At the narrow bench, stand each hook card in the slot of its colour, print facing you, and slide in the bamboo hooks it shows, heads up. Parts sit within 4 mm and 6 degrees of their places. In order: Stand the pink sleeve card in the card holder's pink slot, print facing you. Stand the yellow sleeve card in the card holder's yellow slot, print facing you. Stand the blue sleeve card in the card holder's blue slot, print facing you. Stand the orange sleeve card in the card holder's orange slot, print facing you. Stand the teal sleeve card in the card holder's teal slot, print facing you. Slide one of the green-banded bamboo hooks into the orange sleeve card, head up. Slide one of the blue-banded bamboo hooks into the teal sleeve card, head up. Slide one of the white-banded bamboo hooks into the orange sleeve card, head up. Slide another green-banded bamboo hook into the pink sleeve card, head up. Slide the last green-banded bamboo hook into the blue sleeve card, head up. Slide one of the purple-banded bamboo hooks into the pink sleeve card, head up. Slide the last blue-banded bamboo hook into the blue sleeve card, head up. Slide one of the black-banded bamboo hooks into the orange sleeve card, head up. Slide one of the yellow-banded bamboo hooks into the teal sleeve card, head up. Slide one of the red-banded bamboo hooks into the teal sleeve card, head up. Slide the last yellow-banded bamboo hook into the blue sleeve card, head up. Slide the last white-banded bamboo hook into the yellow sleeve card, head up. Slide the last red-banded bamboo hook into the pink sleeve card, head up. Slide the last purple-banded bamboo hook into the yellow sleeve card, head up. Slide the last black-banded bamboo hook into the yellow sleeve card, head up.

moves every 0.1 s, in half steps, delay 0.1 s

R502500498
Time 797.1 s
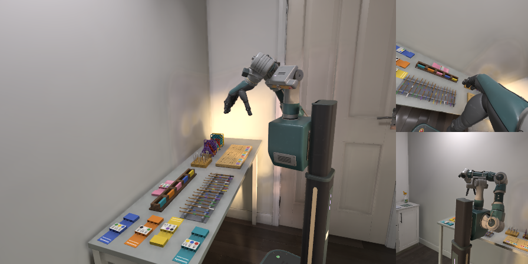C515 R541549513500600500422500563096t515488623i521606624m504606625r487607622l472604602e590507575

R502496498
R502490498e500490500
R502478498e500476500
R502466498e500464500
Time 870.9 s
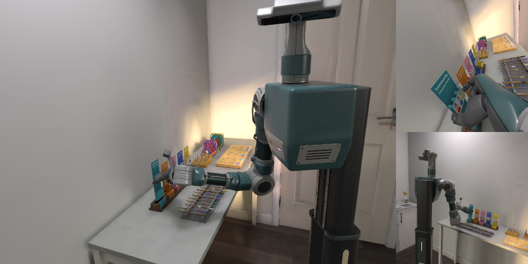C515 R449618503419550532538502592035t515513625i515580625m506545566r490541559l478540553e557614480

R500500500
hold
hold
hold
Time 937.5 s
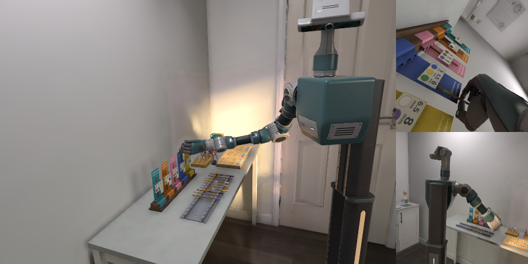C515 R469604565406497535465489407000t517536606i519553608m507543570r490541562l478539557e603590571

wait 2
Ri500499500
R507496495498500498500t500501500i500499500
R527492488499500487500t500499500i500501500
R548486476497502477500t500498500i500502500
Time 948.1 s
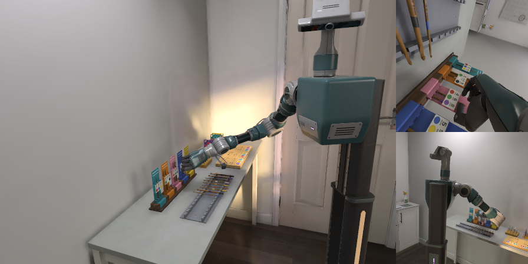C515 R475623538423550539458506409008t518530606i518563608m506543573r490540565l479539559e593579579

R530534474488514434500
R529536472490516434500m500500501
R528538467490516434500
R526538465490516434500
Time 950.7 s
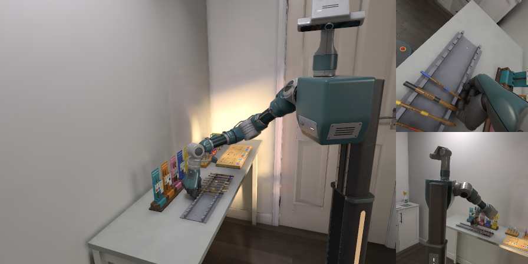C515 R491651523516593534458538418000t518536607i519554609m506543574r490540566l479539559e564583563

Rt500500499i500498499
Rt500499499m500500499r500500499l500500499
Rm500500498
Rr500500498l500500498
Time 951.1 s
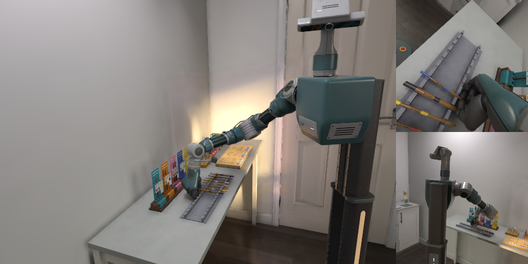C515 R491651523516593534458538418000t518536606i519553608m506543573r490540565l479539559e564583563

Rt500501500m500501498
R502496500i500498499r500500498
R502488500t500502500m500500498l500500499
R502476498
R502468498t500502499
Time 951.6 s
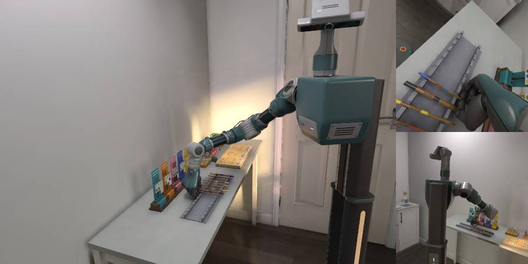C515 R491649523516593535458538418000t517536607i519553608m506544570r490540563l478539557e564582564

R502462498
R495454505501498506500
R486444515502494519500
R479434530504488536500
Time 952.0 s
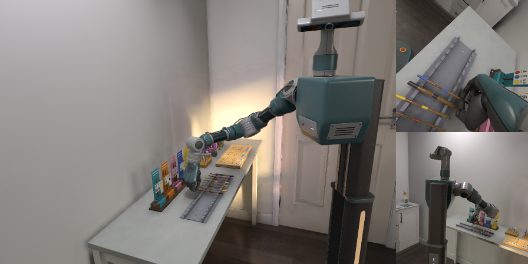C515 R489638525507593536457535417000t517536606i519553608m506543570r490540562l478539557e564579567

R474426543504482554500
R473420549504480566500
R474418552503480570500
R477420548505482571500
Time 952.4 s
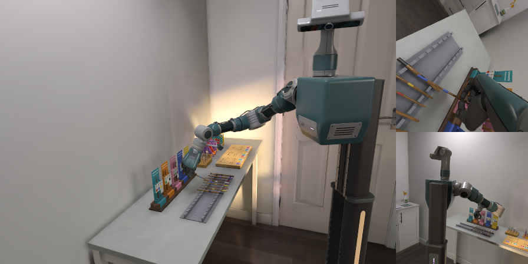C515 R482624534467587536456520412000t517536606i519553608m506543570r490540562l478539557e577570580

R477422546507484571500
R480422545508486574500
R482422543508488574500e573486520
R484422537510490574500
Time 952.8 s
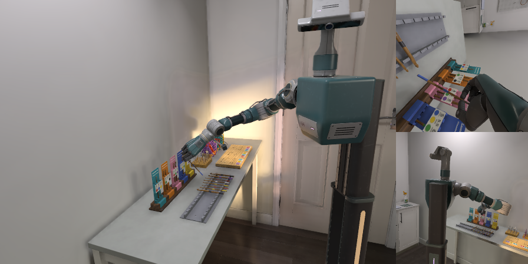C515 R476607544427559534459502409000t517536606i519553608m506543570r490540562l478539557e591562587

R485426538513494572500
R486432536515496569500
R486440536515498563500
R485456531513500550500
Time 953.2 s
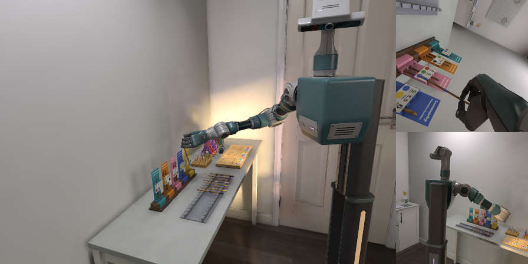C515 R472592551407516534465492407000t517536606i519553608m506543570r490540562l478539557e603577581

R484476525509502535500
R487490513506502520500
R493496505
R500498500501500504500
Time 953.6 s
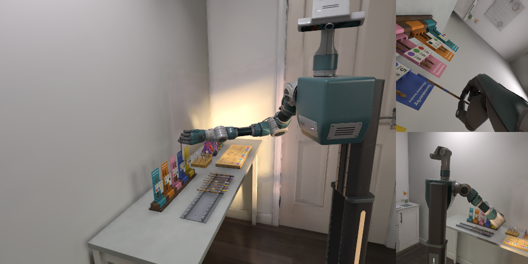C515 R469588555406499535465491407000t517536606i519553608m506543570r490540562l478539557e603584576

hold
hold
R500498498
hold
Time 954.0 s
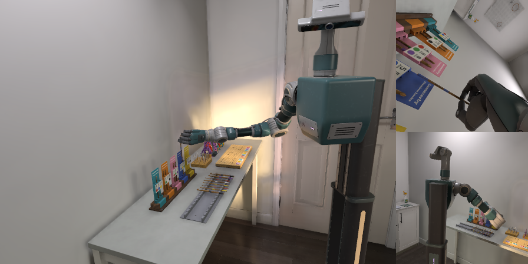C515 R469588555406498535466490407000t517536606i519553608m506543570r490540562l478539557e604585576

hold
hold
R496504501500500498500
R487508505503502497500
R482510506
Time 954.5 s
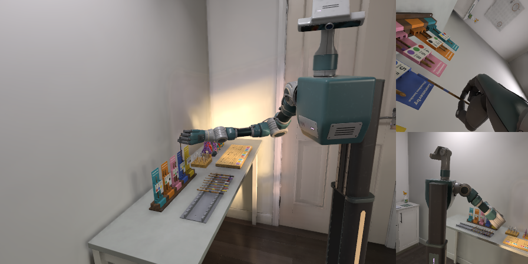C515 R468589556406499535465491407000t517536606i519553608m506543570r490540562l478539557e602584576

R485510503502500498500
R494514501
R500514500
R502520498
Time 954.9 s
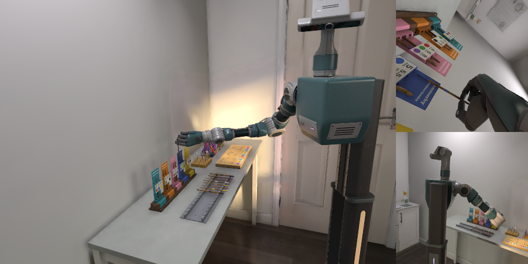C515 R465591556406499535465492407000t517536606i519553608m506543570r490540562l478539557e600584576

R503522497
hold
R502506498
hold
